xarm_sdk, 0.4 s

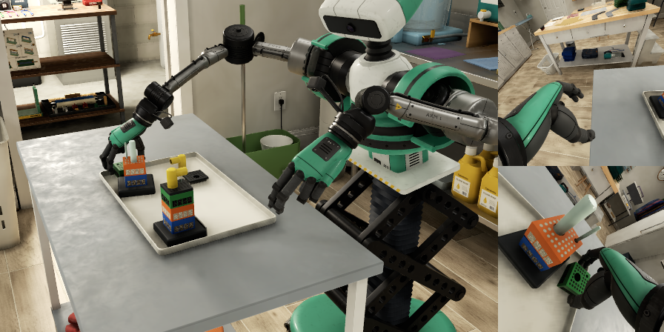R 672 -317 35, 2 -21 -98, 100 10 0, 68, tips 15 5 124, 24 88 125, 7 88 125, -10 41 66, -21 39 59. L 510 346 209, 19 -36 -91, -89 -45 -1, 71, tips 15 -3 124, 24 -90 125, 6 -90 125, -10 -41 66, -21 -39 60. Base. Camera 962 1161 685, -38 -83 -41, -91 42 -1
right.set_servo_cartesian([672.5, -316.9, 34.5, 179.8, 12.0, 95.6])
right.set_gripper_position(603)
right.move_thumb(15.5, 5.3, 123.9)
right.move_index(23.7, 88.4, 125.2)
right.move_middle(6.7, 88.4, 124.6)
right.move_ring(-9.7, 40.5, 65.7)
right.move_little(-21.4, 38.8, 59.5)
left.set_servo_cartesian([509.9, 346.1, 209.5, -179.6, -24.0, -63.2])
left.set_gripper_position(631)
left.move_thumb(15.3, -3.4, 124.3)
left.move_index(23.9, -89.9, 125.3)
left.move_middle(6.2, -89.5, 125.0)
left.move_ring(-9.9, -40.6, 66.4)
left.move_little(-21.5, -38.8, 59.6)
base.move(0.0, 0.0, 0.0)

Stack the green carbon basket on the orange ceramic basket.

right.set_servo_cartesian([672.6, -317.1, 29.8, 179.7, 12.0, 95.6])
right.set_gripper_position(604)
right.move_thumb(15.4, 5.6, 124.0)
right.move_index(23.7, 88.2, 125.2)
right.move_middle(6.7, 88.2, 124.6)
right.move_ring(-9.8, 40.6, 65.7)
right.move_little(-21.2, 38.8, 59.5)
left.set_servo_cartesian([509.8, 346.3, 209.1, -179.7, -24.0, -63.2])
left.set_gripper_position(634)
left.move_thumb(15.4, -3.3, 124.4)
left.move_index(24.0, -90.4, 125.2)
left.move_middle(6.3, -90.0, 125.0)
left.move_ring(-9.9, -40.7, 65.9)
left.move_little(-21.3, -38.7, 59.7)
base.move(0.0, -0.1, 0.0)
